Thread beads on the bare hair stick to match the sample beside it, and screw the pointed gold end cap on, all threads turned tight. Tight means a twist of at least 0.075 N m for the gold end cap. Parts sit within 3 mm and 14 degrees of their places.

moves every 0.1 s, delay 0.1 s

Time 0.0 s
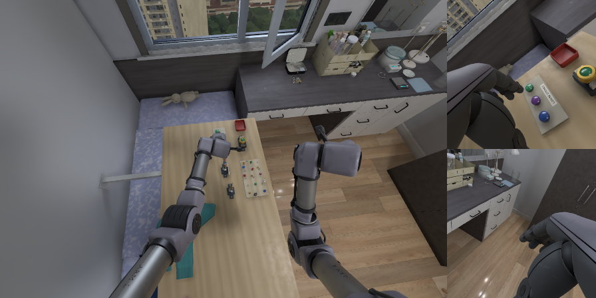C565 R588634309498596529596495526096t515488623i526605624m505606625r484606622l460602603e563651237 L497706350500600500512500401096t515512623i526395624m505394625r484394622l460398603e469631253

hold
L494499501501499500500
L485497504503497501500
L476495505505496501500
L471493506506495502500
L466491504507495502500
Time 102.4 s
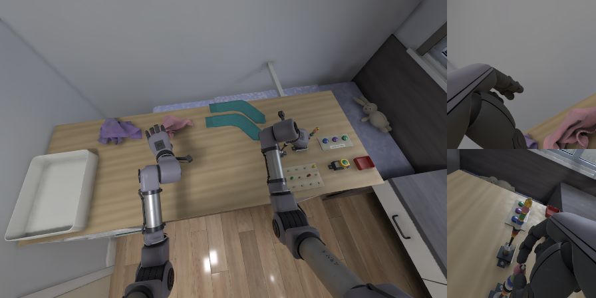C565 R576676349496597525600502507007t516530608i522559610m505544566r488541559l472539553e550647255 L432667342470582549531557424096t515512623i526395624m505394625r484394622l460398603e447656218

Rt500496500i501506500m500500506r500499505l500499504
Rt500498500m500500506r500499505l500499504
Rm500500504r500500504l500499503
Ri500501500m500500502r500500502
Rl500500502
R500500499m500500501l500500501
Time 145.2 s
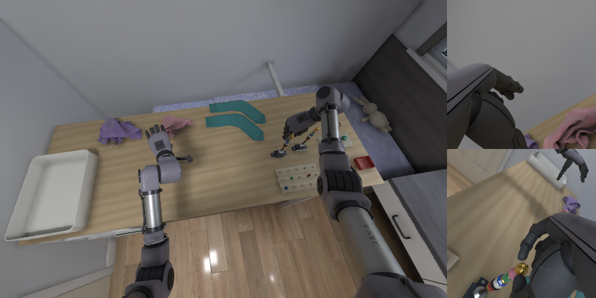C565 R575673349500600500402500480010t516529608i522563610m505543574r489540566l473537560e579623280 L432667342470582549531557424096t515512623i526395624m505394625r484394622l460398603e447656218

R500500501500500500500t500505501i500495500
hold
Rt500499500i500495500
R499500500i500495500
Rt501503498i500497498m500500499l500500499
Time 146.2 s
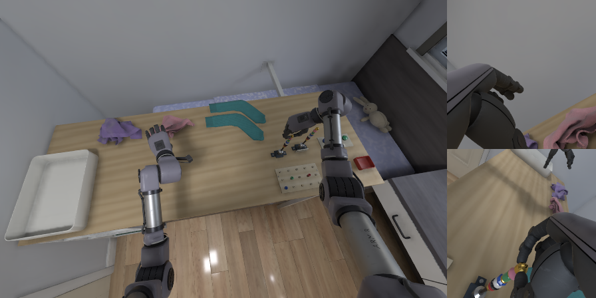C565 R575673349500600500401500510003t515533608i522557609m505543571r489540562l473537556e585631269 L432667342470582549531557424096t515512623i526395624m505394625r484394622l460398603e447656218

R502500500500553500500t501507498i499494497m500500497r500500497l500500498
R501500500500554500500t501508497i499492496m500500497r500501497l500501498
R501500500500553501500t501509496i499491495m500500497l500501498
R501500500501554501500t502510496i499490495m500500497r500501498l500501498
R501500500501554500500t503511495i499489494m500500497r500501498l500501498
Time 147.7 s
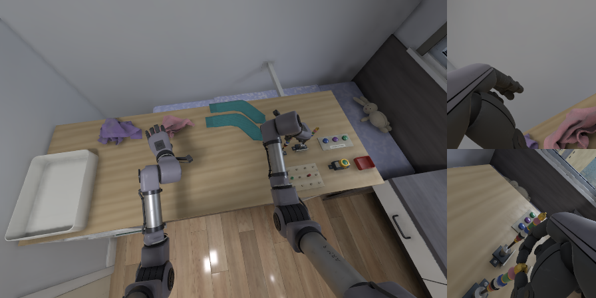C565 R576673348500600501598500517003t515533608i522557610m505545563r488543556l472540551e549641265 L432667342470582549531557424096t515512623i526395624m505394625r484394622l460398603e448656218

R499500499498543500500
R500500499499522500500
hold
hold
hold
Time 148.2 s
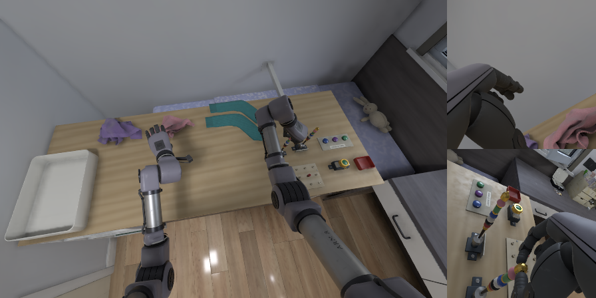C565 R576673348500600501595500469003t515533608i522557610m505545563r488543555l472540551e548633274 L432667342470582549531557424096t515512623i526395624m505394625r484394622l460398603e447656218

Rt502506498i500494497
Rt499500500i500499500
R500500500500497501500t500499500i500501500
R500500500500491501500
R501501500500474500500t500499500i500501500
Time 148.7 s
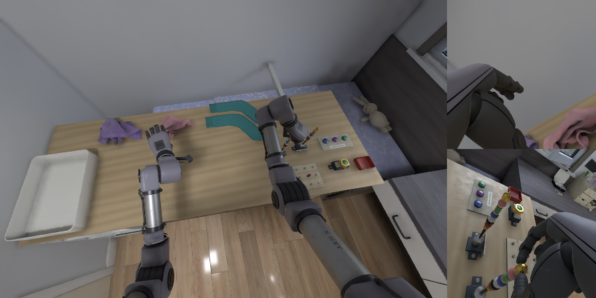C565 R576673348500600500597501474005t514531609i522558610m505545563r488543555l472540551e548634273 L432667342470582549531557424096t515512623i526395624m505394625r484394622l460398603e447656218

R501501500500456500500i500502500
R501501500500446500500t500496500i500504500
R502500501500444500500t500496499
R501500502501443500500t501498500i501504500m500499503r500499503l500499502
R500499502501445500500t501501500m500499507r500499505l501498505
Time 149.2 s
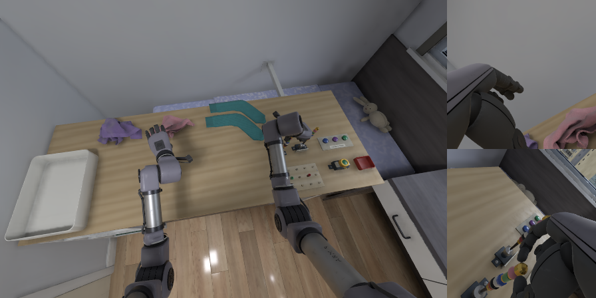C565 R577673348500600499580501560011t514527608i522562610m505544563r488543556l472540551e554647255 L432667342470582549531557424096t515512623i526395624m505394625r484394622l460398603e447656218

R500500501501444500500m500498507r500499505l501497506
R500500502501444501500m500500506r500499506l500499505
R499500502501444501500m500500505r500499505l500500504
R499499502500445501500r500499504
R499499501500443501500
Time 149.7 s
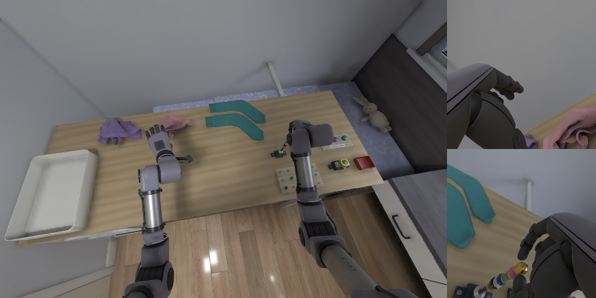C565 R576673349501600500493501600010t515529608i522564610m505543573r489541565l473538559e575648248 L432667342470582549531557424096t515512623i526395624m505394625r484394622l460398603e447656218

R499499501500443501500l500500501
R499500501500443502500
R498499501499444502500r500500501
R498499501499444502500
R498499500500445501500
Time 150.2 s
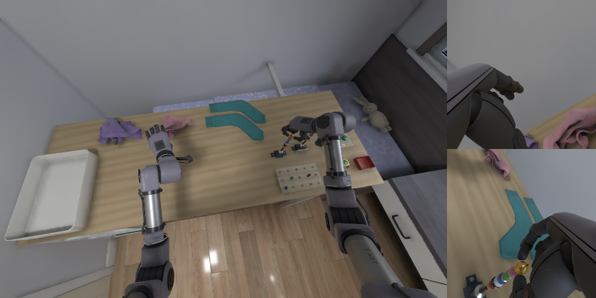C565 R576673349501600500412501547010t515529608i522564610m505543574r489540566l473538560e588636262 L432667342470582549531557424096t515512623i526395624m505394625r484394622l460398603e447656218

R498499500500444501500
R498499499499447501500
R498498499499466501500
R498498499499486500500
hold
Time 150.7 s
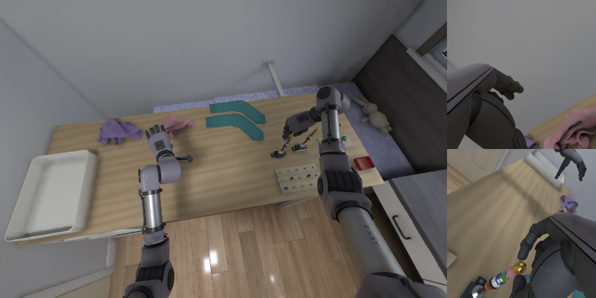C565 R575673349500600501402500479010t515529608i522564610m505543574r489540566l473538560e579623280 L432667342470582549531557424096t515512623i526395624m505394625r484394622l460398603e448656218

hold
Rt501502500i500498500
Rt500505500i499494500
R500500499
Rt500501500i500494499
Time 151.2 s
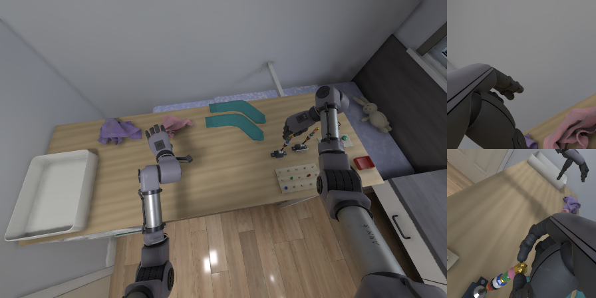C565 R575673349500600500402500480004t515532609i522559610m505543574r489540566l473538560e579623280 L432667342470582549531557424096t515512623i526395624m505394625r484394622l460398603e447656218

Rt500498500i499494500
R500500500500502500500t501501498i500497498
R501500500500511500500t501509496i499493495m500500498r500500497l500500498
R502500500500522500500t502512495i500492494m500500497
R502500500500533500500t501507498i500495497m500500497r500500497l500500497
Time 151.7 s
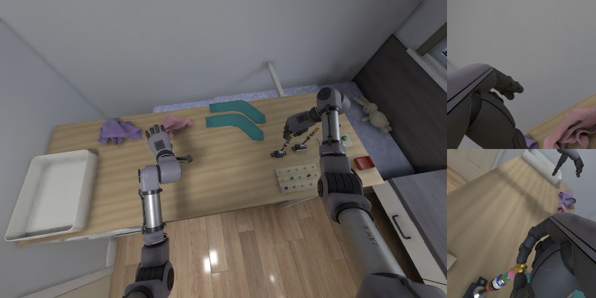C565 R575673349500600500400500494002t515533608i522557609m505543572r489540564l473538558e582627276 L432667342470582549531557424096t515512623i526395624m505394625r484394622l460398603e447656218

R501500501500540500500t502507497i500493496m500500497r500500497
R501500500500542500500t502508497i499491495m500500497r500500497l500500498
R501500500500542501500t502510496i499490494m500500497r500500497l500500498
R501500500500543501500t502511495i499488493m500500497r500500497l500500498
R502500500501540500500t503513494i499487492m500500497l500500498
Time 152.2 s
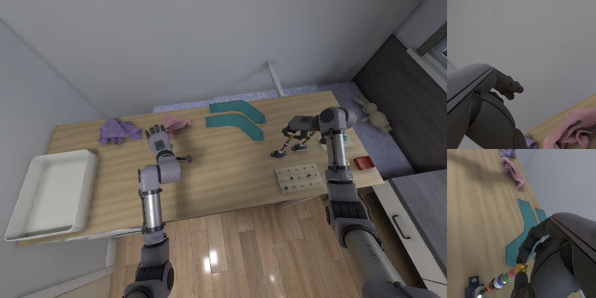C565 R576673349500600499422500563002t514533608i522557610m505543567r489540560l473538555e589639258 L432667342470582549531557424096t515512623i526395624m505394625r484394622l460398603e447656218

R501500500501525500500t503514493i499486491m500500497r500501497l500501498
Rt503515493i499484490m500500497l500501498
Rm500501498l500501498
Rr500501499
R501500500500503500500
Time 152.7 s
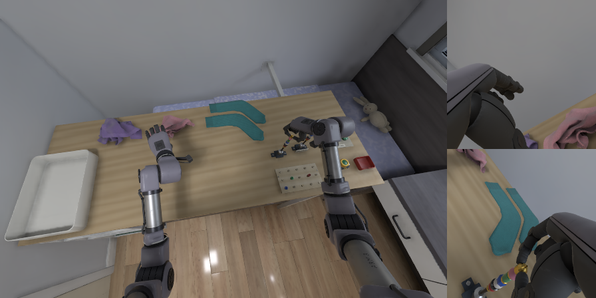C565 R576673349499600500438499579002t514533608i522557610m505544563r488542556l473539552e588642253 L432667342470582549531557424096t515512623i526395624m505394625r484394622l460398603e447656218

R501500500499518500500m500501499r500501499l500501499
R501501500499535499500
R502501499500544499500
R502501499500545500500
R501501499500545500500
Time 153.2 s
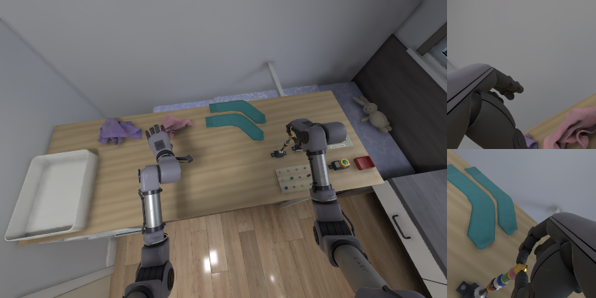C565 R576673349499600500491500600003t514533608i522557610m505545563r488543556l472540551e577648248 L432667342470582549531557424096t515512623i526395624m505394625r484394622l460398603e447656218

R501500499500542499500
R501500499500528499500
hold
hold
hold
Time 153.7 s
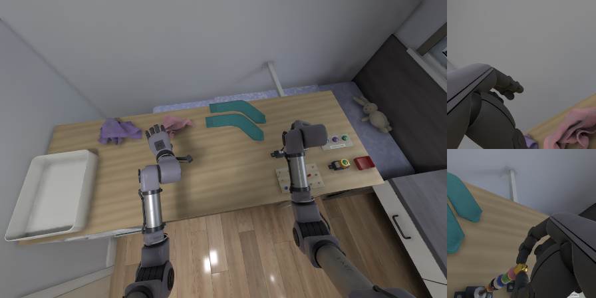C565 R576673349500600501532499595003t514533608i522557610m505545563r488543556l472540551e566650248 L432667342470582549531557424096t515512623i526395624m505394625r484394622l460398603e448656218

R501500499499518500500
R501501499499536500500
R501501498499545500500
R501501498500545500500
R500501498499546500500
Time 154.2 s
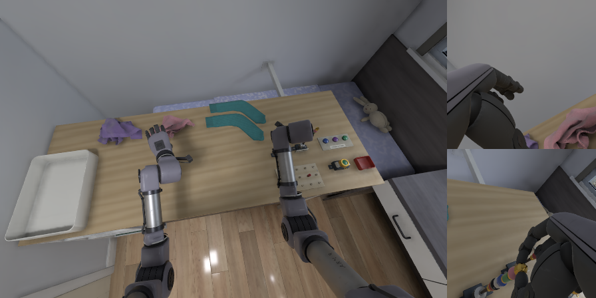C565 R577673348500600500578500563003t514533608i522556610m505545563r488543556l472540551e554648254 L432667342470582549531557424096t515512623i526395624m505394625r484394622l460398603e448656218

R500500498499542500500
R500500499500527500500
R500500499500511500500
hold
hold
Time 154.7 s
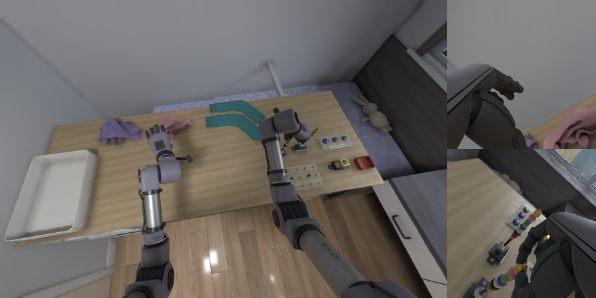C565 R576673348500600500596500526003t514533608i522557610m505545563r488543556l472540551e549643261 L432667342470582549531557424096t515512623i526395624m505394625r484394622l460398603e447656218

Rt503512495i499488493
Rt501504499i500496498
R501501499500497500500t500499500i500501500
R501501500500491500500
R501501500500474501500t500499500i500501500
R501500501500457501500t500499500i500501500
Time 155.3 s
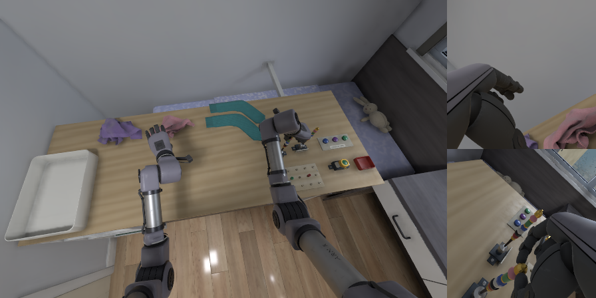C565 R576673348500600500594500535005t514531608i522558610m505545563r488543556l472540551e551645258 L432667342470582549531557424096t515512623i526395624m505394625r484394622l460398603e447656218

R501500501500449500500t500497500i500503500
R500500501501447500500t500495500i500507499m500499503r500499503l500499502
R499499502501447500500t501497500i501505500m500498507r500498506l500499504
R500499502501446500500t501500500i500503500m500499508r500497507l500499504
R499499502501445501500t501502500m500500506r500499506l500499505
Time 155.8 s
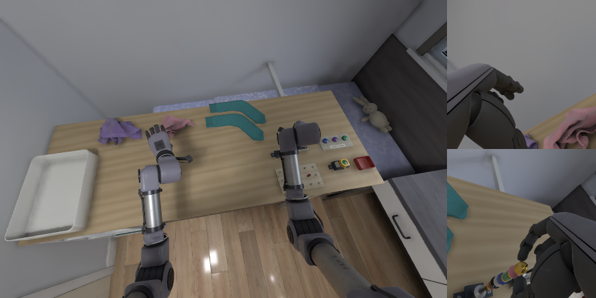C565 R577673349501600499531501595012t515527608i522564610m505543567r488541560l473539554e568650248 L432667342470582549531557424096t515512623i526395624m505394625r484394622l460398603e447656218

R499499501501446501500m500500505r500500504l500499504
R498499501500447501500i500499500r500500503l500499504
R498499501500447501500m500500502
R498498501500446502500
R499498501500446502500
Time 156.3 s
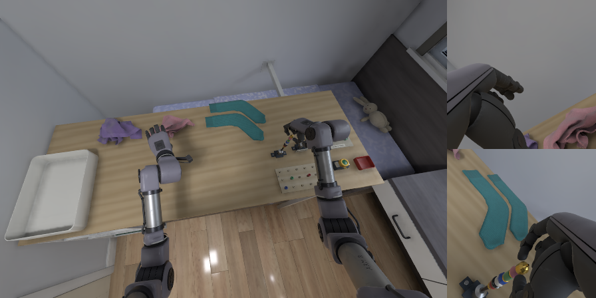C565 R576673349501600499440501580009t515529608i522563610m505543574r489540566l473537559e587641255 L432667342470582549531557424096t515512623i526395624m505394625r484394622l460398603e447656218

R499498501500447501500
R498498501501447501500
R497499500500448501500
R498499500500450501500
R498498500500467501500
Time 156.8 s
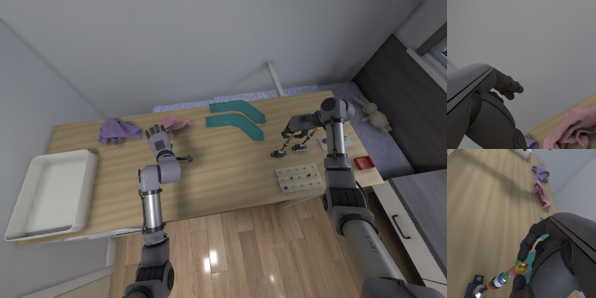C565 R576673349500600500400500499009t515529608i522563610m505543574r489540566l473537559e581626277 L432667342470582549531557424096t515512623i526395624m505394625r484394622l460398603e448656218

R499498499499487500500
hold
hold
Rt500501500i500498500
Rt500504500i499494500
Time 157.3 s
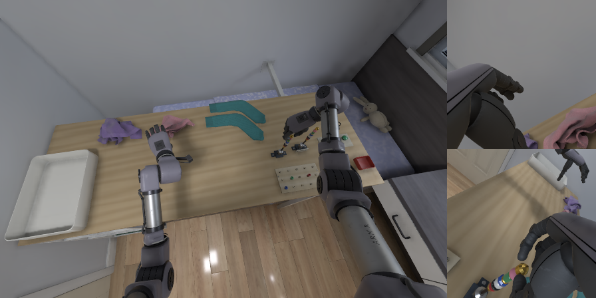C565 R575673349500600500402500479009t515529608i522563610m505543574r489540566l473537559e579622281 L432667342470582549531557424096t515512623i526395624m505394625r484394622l460398603e447656218

hold
Rt500504500i499494500
Rt500498500
R500501500500502500500t501504497i500494496m500500499r500500499l500500499
R500501501500512500500t502511494i499490492m500500497r500500497l500500498
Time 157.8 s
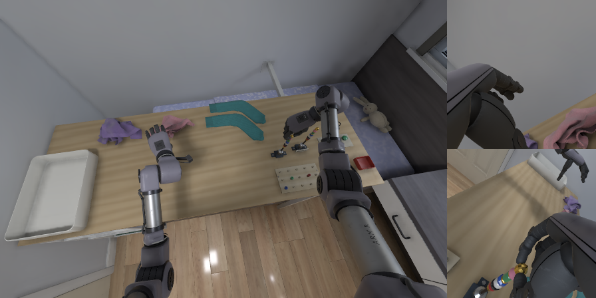C565 R575673349500600500402500479005t515531609i522557611m505543574r489540566l473537559e579623280 L432667342470582549531557424096t515512623i526395624m505394625r484394622l460398603e447656218

R501500501500523500500t502516492i499487490l500500497
R501499501501533500500t502515493m500500497r500500497
R501499502501538500500t503515494i499485491m500500497r500500497l500500498
R502499502500543500500m500500497l500500498
R502500502500543500500m500500497r500500497l500500498
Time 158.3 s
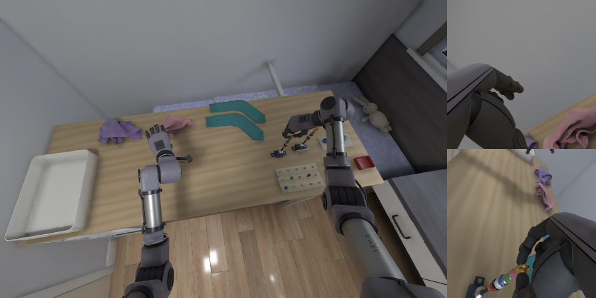C565 R575673349500600500404500529002t512533608i522556609m505544569r489540561l473537556e587634265 L432667342470582549531557424096t515512623i526395624m505394625r484394622l460398603e447656218

R502500501501543500500m500500497l500500498
R502500501501540500500t508515493m500500497r500501497l500501498
R502500501501526500500
R501500501500510500500i499485490m500501497r500501498l500501498
hold
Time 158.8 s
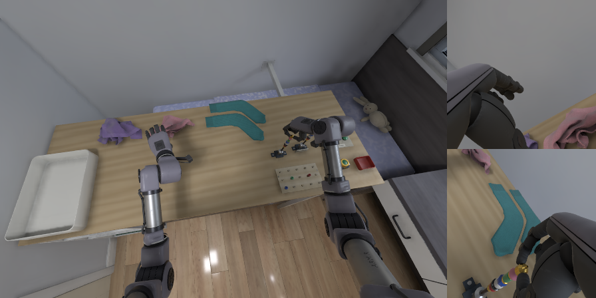C565 R576673349499600500438499578002t513533608i522557610m505544565r488541557l473538553e588642253 L432667342470582549531557424096t515512623i526395624m505394625r484394622l460398603e447656218

R501500500
Rr500502499l500501499
hold
hold
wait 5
Rt505512494i499487492l500501500
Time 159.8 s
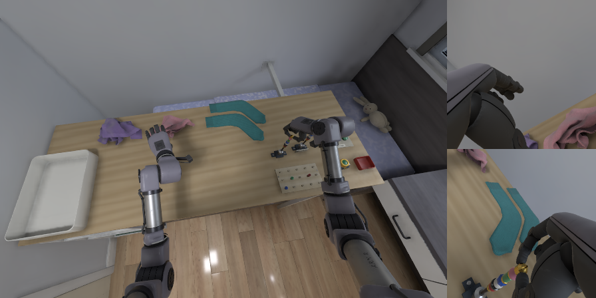C565 R576673349499600500438500578002t513533608i522557610m505545563r488543556l472540551e588642253 L432667342470582549531557424096t515512623i526395624m505394625r484394622l460398603e447656218

Rt502505498i500495497
R501500500500498500500t500499500i500501500l500499500
R500500500500493500500l500499500
R500500500500483500500t500499500i500501500
R499500500500473500500t500499500i500501500
R499500501500468500500t500497500i500502500
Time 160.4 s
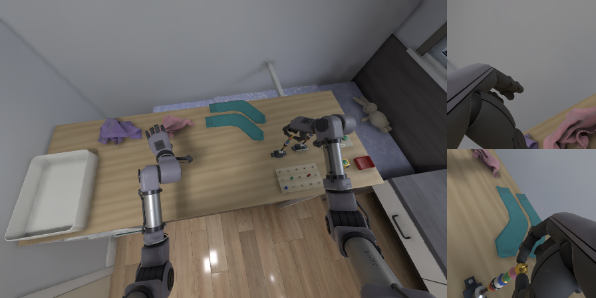C565 R576673349500600500422500562005t513532608i522559610m505545563r488543556l472539551e589639257 L432667342470582549531557424096t515512623i526395624m505394625r484394622l460398603e447656218

R499499501500470500500t501494500i501506499m500499503r500499502l500499502
R499499500500480500500t502496500i501505499m500500506r500498506l500499504
Rt501499500i500503500m500500506r500497507l500498505
Rt501502500m500500506r500498506l500499505
Rm500499505r500499504l500500504
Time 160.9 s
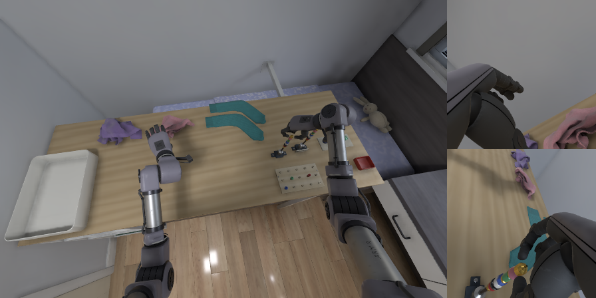C565 R575673349500600500407500537011t515528608i522564610m505544570r489540563l473537556e588635264 L432667342470582549531557424096t515512623i526395624m505394625r484394622l460398603e447656218

Rt501502500i500498500m500500505r500500503l500500503
Rt501505500i500495499m500500503
Rt500504500i499495499
Rt500503500i500495500
Rt500497500i500496500
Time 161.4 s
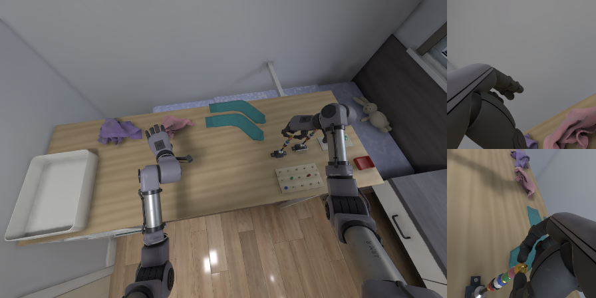C565 R576673349500600500407500537004t515532608i522559609m505544574r489540566l473537559e588635264 L432667342470582549531557424096t515512623i526395624m505394625r484394622l460398603e447656218

Rt500497500i500498500
Rt501506497i500495497m500500498r500500499l500500499
Rt501513495i499491494m500500497r500500497l500500497
R501500500500503500500t501508497i500494496m500500497
R501500500500512500500t501508497i499493496m500500497r500500497l500500497
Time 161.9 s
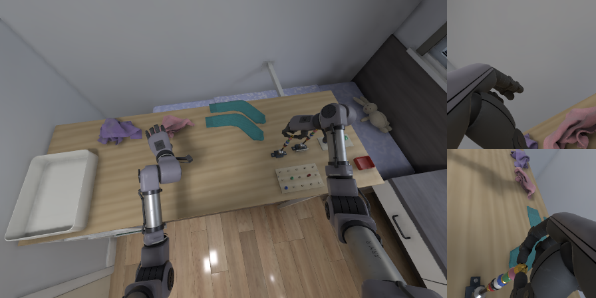C565 R575673349500600500408500539003t515532608i522557609m505544572r489540563l473537557e588635264 L432667342470582549531557424096t515512623i526395624m505394625r484394622l460398603e447656218

R501500500500522500500m500500497r500500497l500500498
R502500500500533500500t502509497i499491496m500500497l500500498
R502500501500540500500t502508497i499492496m500500497r500500497l500500498
R502501500500543500500t503509496i499490494m500500497l500501498
R501501499500544500500t504511495i499489493m500500497r500501497l500501498
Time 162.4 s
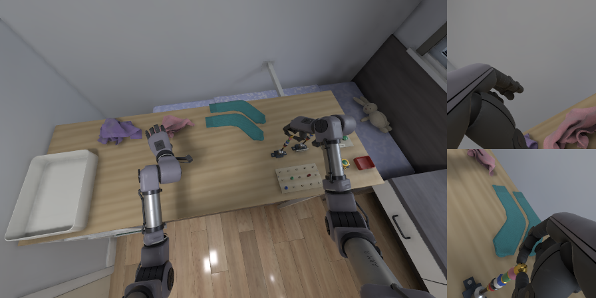C565 R576673349499600500445500583002t513533608i522557609m505544567r489540559l473538554e587643252 L432667342470582549531557424096t515512623i526395624m505394625r484394622l460398603e447656218

R501501499500543499500t505513494i499487492m500500497
R501501499500541499500t506514494i499486491m500500497l500501499
R500501499500527500500t507516492i499484489m500501498r500501499l500501499
R499501499500511500500t507517491i499484489
Rm500501499r500501499l500501499
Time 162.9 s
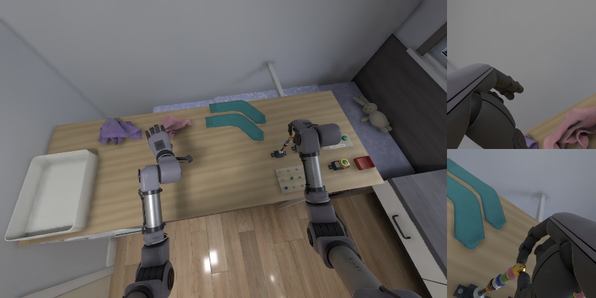C565 R577673349499600501496499600002t511534608i522556609m505544563r488542557l472539552e576649247 L432667342470582549531557424096t515512623i526395624m505394625r484394622l460398603e447656218

Rr500501499
R499501499499502500500
R499501499499513500500
R499501498500523500500
R499501498500520500500
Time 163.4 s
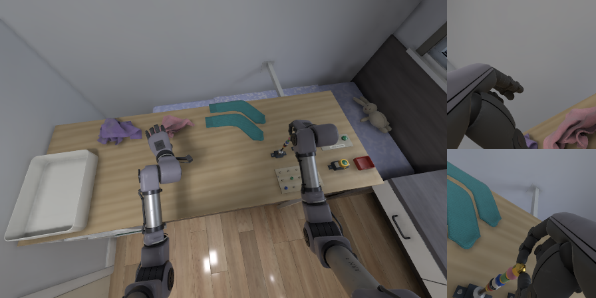C565 R584667345499600500513500599001t510534608i522556609m505545562r488543556l472540551e579644244 L439662338470582549531557424096t515512623i526395624m505394625r484394622l460398603e455650214

Rt510516491i499484489
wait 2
R498501499t505508496i499491495
Rt499500500i500499500
Ri500501500
Rt500499500
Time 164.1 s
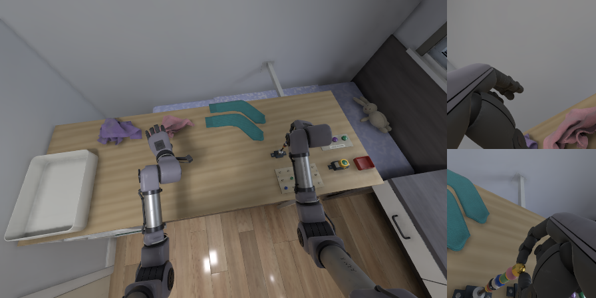C565 R584667345500600501521500598001t510534608i522556609m505545562r488543556l472540551e577644244 L439662338470582549531557424096t515512623i526395624m505394625r484394622l460398603e455650214

Rt501498500i500501500
Rt501498500i500501500
Rt501494500i501505500m500500501r500500501
Rt503492501i501510500m500499505r500498505l500499504
Rt504492501i501510500m500498507r500499505l501498505
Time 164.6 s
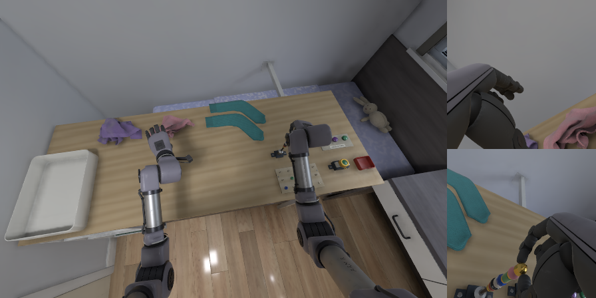C565 R576673349499600500521500598008t510530608i522561609m505545563r488542556l472540551e569650248 L432667342470582549531557424096t515512623i526395624m505394625r484394622l460398603e447656218

Rt504496500m500498508r500499505l501498506
Ri500502500m500500506r500499505l500499504
Rm500501504r500499505l500500503
Rl500500502
hold
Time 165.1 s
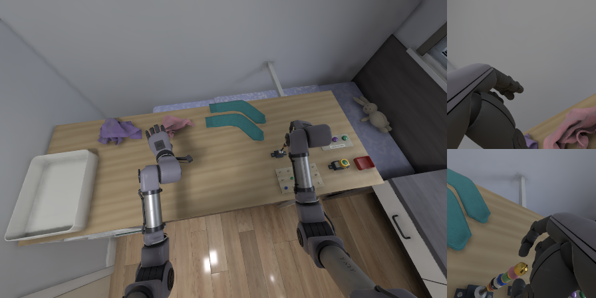C565 R576673349500600500521500598017t515524608i523569609m505544573r489540565l473538559e569650248 L432667342470582549531557424096t515512623i526395624m505394625r484394622l460398603e447656218

R502495500m500500501
R505488500
R509482496500506503500
R511481487501516509500
R510487480502524513500
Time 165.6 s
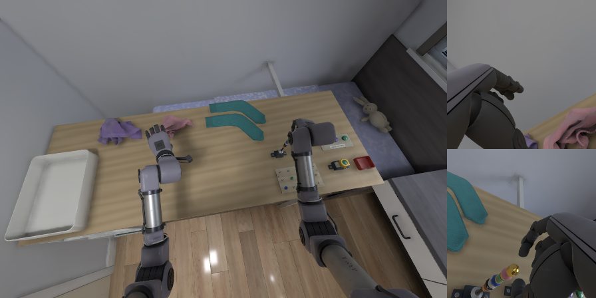C565 R579667348496600501527500596017t515524608i523569609m505544574r489540566l473538559e573649247 L432667342470582549531557424096t515512623i526395624m505394625r484394622l460398603e447656218

R507496477504528515500
R503501476506530516500
R502503477508530516500
R501504478509530515500
R501504478510530514500
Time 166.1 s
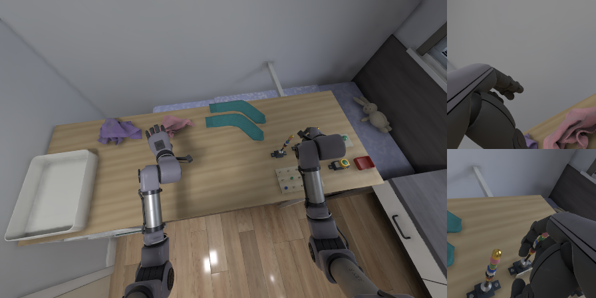C565 R581666337474595519569505572017t515524608i523569609m505544574r489540566l473538559e577653233 L432667342470582549531557424096t515512623i526395624m505394625r484394622l460398603e447656218

R501504477512530512500
R501504477513530511500
R501505475513528509500
R501505475513525507500
R500503480510518504500
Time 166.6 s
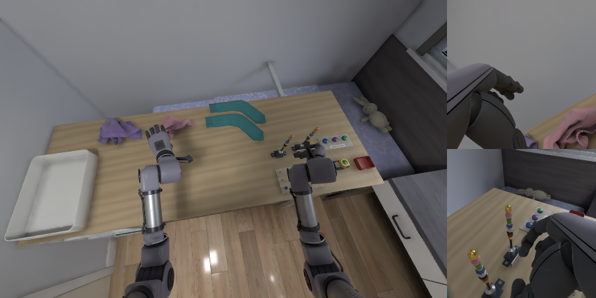C565 R581667325475581553595510529017t515524608i523569609m505544574r489540566l473538559e568657214 L432667342470582549531557424096t515512623i526395624m505394625r484394622l460398603e447656218

R500501491505509502500
hold
hold
hold
hold
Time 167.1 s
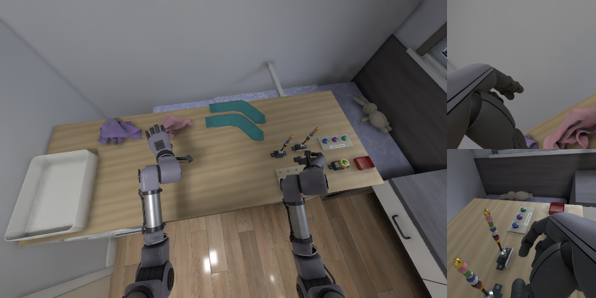C565 R582668322480577561598511518017t515524608i523569609m505544574r489540566l473538559e565657211 L432667342470582549531557424096t515512623i526395624m505394625r484394622l460398603e447656218

hold
R500500500
hold
hold
hold
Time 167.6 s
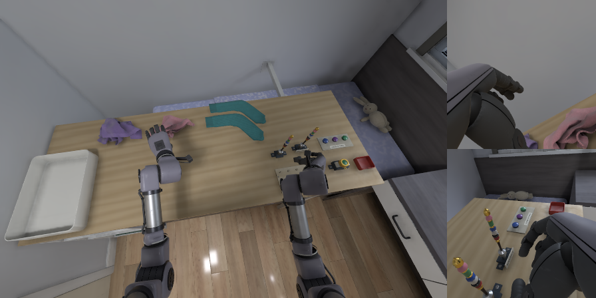C565 R582668322480577561598511518017t515524608i523569609m505544574r489540566l473538559e565657211 L432667342470582549531557424096t515512623i526395624m505394625r484394622l460398603e447656218

hold
hold
hold
hold
hold
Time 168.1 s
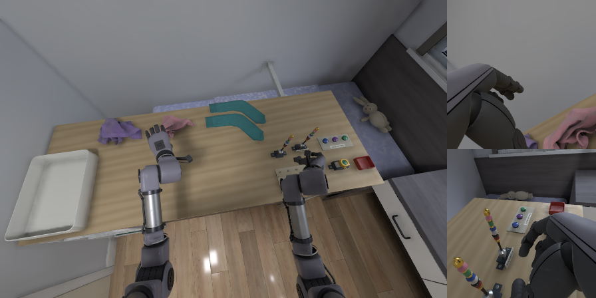C565 R582668322480577561598511519017t515524608i523569609m505544574r489540566l473538559e565657211 L432667342470582549531557424096t515512623i526395624m505394625r484394622l460398603e447656218

done
